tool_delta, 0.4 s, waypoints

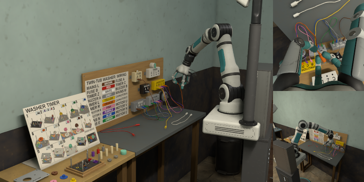R 291 491 2357, -36 93 7, -91 -37 17, 20, tips 0 -17 133, 112 -36 130, 11 14 133, -12 14 133, -112 -36 130. Base. Camera 721, 0 22 97, 100 0 0

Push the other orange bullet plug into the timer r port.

R421565515481482535486t500501499i500500500m490499495r510498495l499500499 B500499500
